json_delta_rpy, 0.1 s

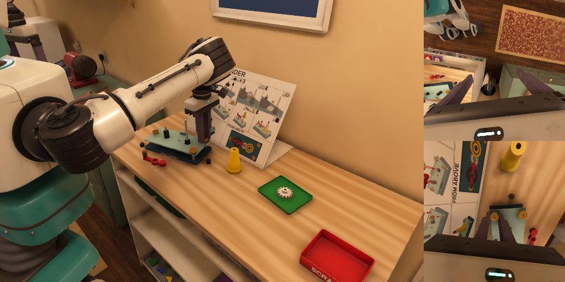R 566 -183 902, 0 0 -100, -97 24 0, 23. L 362 369 1133, 0 0 -100, 0 100 0, 128. Base. Camera -193 -625 1454, 74 40 -54, 46 -89 -3

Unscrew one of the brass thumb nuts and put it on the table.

{"right": {"rotation": {"roll": 0.0, "pitch": 0.0, "yaw": 12.3}, "grip": 0.00}}
